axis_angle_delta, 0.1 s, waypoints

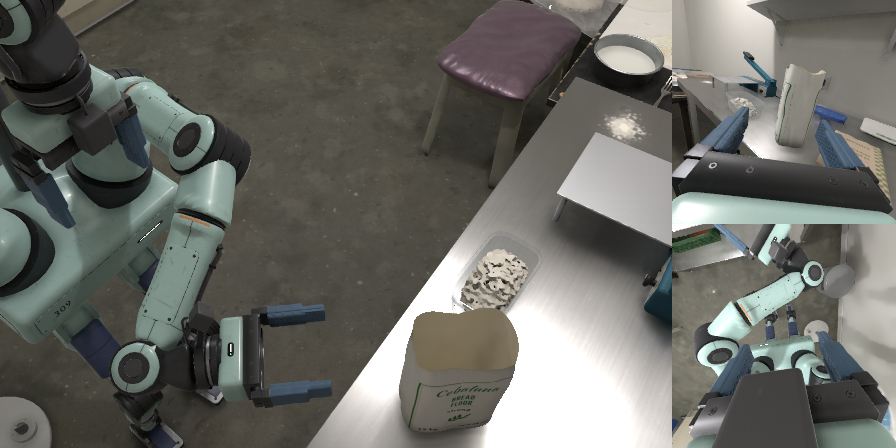R 290 -68 343, 0 0 -100, 0 -100 0, 94. L 529 -5 124, 76 65 4, 65 -76 0, 94. Camera 748 -274 823, -36 50 -79, 82 58 0

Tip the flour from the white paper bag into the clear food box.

right position: 0.0 0.0 0.0
left position: -2.7 0.5 1.1; rotation: 0.00 0.15 0.99 0.9
